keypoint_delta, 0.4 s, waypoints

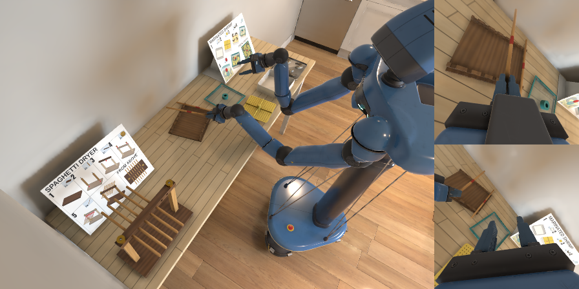R 160 916 1171, -77 57 29, -23 -66 71, 44. L -3 1132 1030, -62 64 45, 22 -41 89, 9. Base. Camera 1234, 3 81 59, 100 -4 0

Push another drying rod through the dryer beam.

R500500500 L488410378507497509508492526 B500500500
